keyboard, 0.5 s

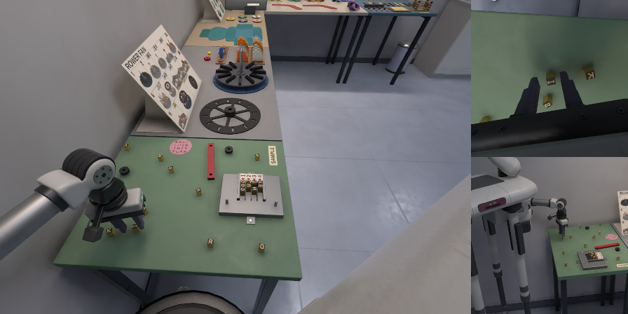R -269 529 263, 1 100 -1, -97 1 -23, 33. Base. Camera 573, 0 72 69, 100 0 0

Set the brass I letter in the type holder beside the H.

> f16 x26
